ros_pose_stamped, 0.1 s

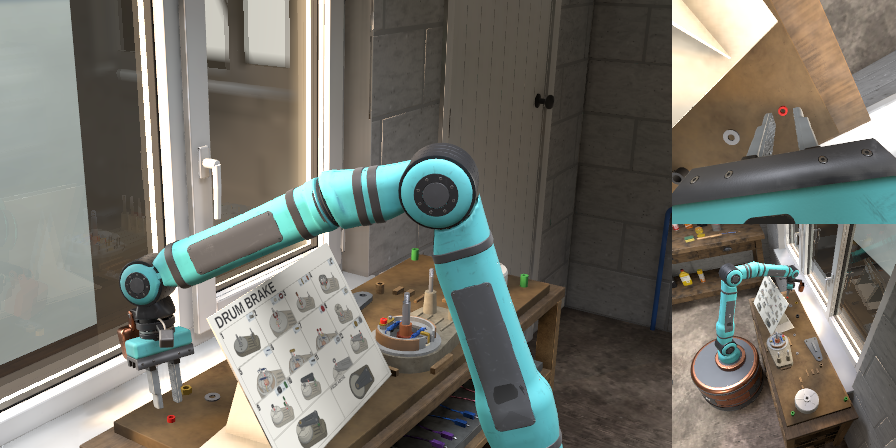R 664 293 776, -19 6 -98, 30 95 0, 27. Base. Camera -388 1252 1564, 55 -78 -31, -82 -58 1
pose: {position: {x: 0.6639, y: 0.2931, z: 0.7757}, orientation: {x: -0.152, y: -0.983, z: -0.013, w: 0.101}}
gripper: {position: 0.0270}
base: {forward: 0.0000, left: 0.0000, turn_left: 0.000}

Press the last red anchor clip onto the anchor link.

pose: {position: {x: 0.6628, y: 0.2923, z: 0.7759}, orientation: {x: -0.152, y: -0.983, z: -0.013, w: 0.101}}
